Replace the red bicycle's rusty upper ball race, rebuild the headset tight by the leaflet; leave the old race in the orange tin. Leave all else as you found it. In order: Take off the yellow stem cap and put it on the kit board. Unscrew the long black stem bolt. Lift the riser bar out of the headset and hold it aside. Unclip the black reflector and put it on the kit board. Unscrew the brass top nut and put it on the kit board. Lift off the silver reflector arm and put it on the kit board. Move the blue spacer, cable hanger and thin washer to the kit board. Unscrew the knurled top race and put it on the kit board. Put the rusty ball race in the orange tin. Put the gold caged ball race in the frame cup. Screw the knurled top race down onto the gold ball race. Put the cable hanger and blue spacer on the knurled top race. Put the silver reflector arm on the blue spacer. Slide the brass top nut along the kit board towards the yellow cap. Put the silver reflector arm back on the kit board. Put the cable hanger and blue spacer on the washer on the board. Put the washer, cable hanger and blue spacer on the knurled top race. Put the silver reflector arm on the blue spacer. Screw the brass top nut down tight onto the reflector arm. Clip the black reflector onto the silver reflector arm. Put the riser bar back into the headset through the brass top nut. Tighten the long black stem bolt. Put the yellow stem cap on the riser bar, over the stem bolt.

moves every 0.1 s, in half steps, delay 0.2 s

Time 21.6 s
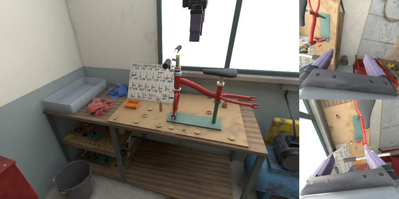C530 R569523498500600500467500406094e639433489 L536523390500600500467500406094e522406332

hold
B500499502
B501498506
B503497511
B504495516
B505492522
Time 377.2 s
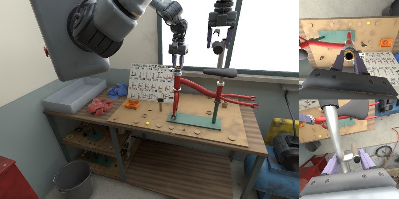C530 R568540424500600500594500467061e534458358 L536578475500600500416500554031e472470497

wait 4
L500500500500504500515
hold
hold
hold
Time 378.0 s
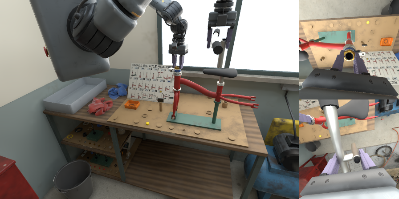C530 R568540424500600500594500467061e534458358 L536578475500600500416500554031e472470497

hold
hold
L502486500500500500500
L502464500500494500500
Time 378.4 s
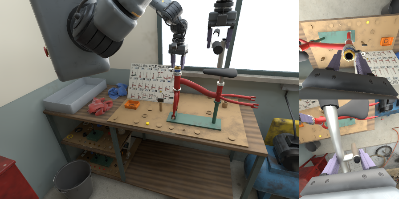C530 R568540424500600500594500467061e534458358 L536578475500600500417500555046e472470497

L487450513500488500503
L462452540500482500500
L439470561500480500504
L429488571500480500500
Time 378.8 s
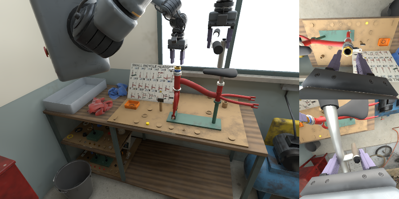C530 R568540424500600500594500467061e534458358 L532569479500600500412500548046e466464501

L427512573500482500506
L433538569500484500500e454526578
L448564552500486502500e477556575
L469588531500492502500e501578560
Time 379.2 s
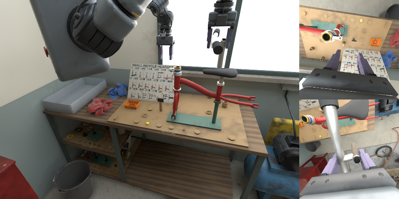C530 R568540424500600500594500467061e534458358 L517572495501600500407501536052e454463517

L487604515e522580537
L496610508e531576519
L500610504500500500503e532578511
L500610502
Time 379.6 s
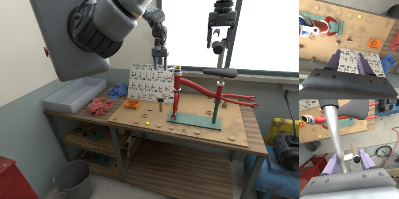C530 R568540424500600500594499467061e534458358 L512593500500600500405500532052e457480526

L498608502500500498504
L498608504
L500608504
L500604504
